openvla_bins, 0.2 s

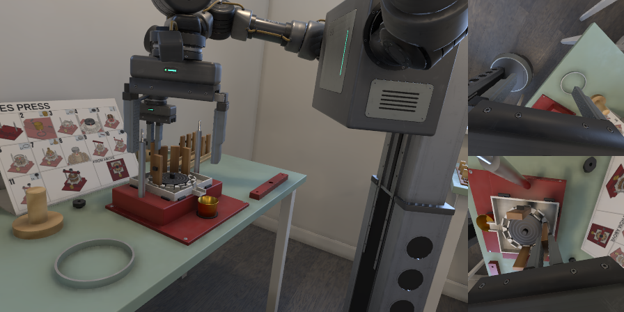R -233 -32 924, -9 96 27, -97 -15 19, 11. L -84 -10 443, -9 96 27, -98 -13 12, 110. Base. Camera 1174, 9 -96 -27

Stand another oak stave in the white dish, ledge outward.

128 133 129 128 128 128 0 128 128 128 128 128 128 255 128 128 128
